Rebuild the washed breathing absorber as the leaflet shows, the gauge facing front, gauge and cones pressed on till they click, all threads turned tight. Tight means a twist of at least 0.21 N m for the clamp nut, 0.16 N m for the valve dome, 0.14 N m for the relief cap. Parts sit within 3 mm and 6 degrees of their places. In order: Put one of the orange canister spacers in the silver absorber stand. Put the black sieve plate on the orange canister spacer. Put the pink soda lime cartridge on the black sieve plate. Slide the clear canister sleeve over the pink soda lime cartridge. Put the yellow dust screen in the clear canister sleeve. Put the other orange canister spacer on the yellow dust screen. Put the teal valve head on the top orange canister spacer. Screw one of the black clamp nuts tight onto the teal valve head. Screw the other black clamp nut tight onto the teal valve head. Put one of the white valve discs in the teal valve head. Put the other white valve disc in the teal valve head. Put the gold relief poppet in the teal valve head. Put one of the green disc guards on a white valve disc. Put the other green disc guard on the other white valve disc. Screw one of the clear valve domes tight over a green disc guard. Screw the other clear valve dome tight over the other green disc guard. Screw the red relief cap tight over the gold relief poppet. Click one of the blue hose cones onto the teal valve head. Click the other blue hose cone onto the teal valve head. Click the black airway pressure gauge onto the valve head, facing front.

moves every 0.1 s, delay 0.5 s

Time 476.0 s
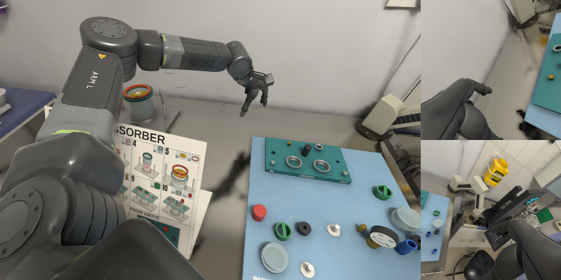C545 R633520233500600500567500574096t515488623i521606624m504606625r487607622l472604602e618534169 L541609394499600499423498436096t515513623i523399626m506394625r490460566l479461559e451542349 E541545

hold
hold
L498500499
hold
hold
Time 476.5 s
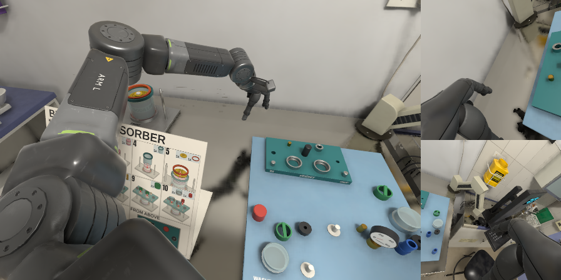C545 R633520233500600500567500574096t515488623i521606624m504606625r487607622l472604602e618534169 L542613394500600500423500436096t515513623i523399626m506394625r490460566l479461559e454543350 E541545

L498499500
hold
hold
B497503497
B490513488
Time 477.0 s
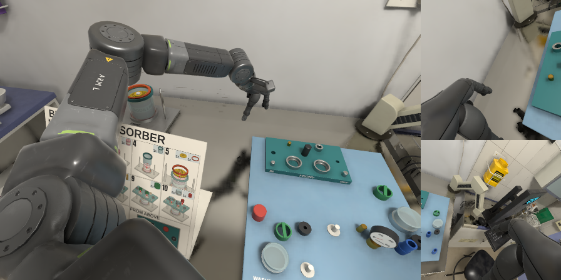C545 R633520233500600500567500574096t515488623i521606624m504606625r487607622l472604602e618534169 L542613394500600500423500436096t515513623i523399626m506394625r490460566l479461559e453544350 E541545

B481526476
B474536467
B471539465
B473537467
B480528475
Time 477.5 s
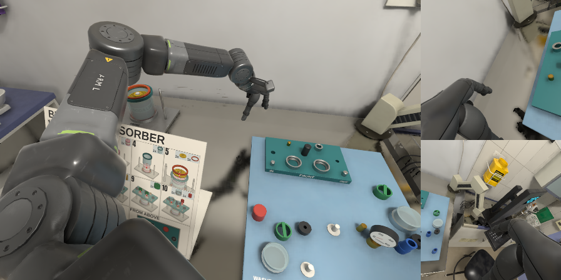C545 R633520233500600500567500574096t515488623i521606624m504606625r487607622l472604602e617534169 L541613395499600500423499436096t515513623i523399626m506394625r490460566l479461559e452544349 E541545

B490515486
hold
hold
hold
hold
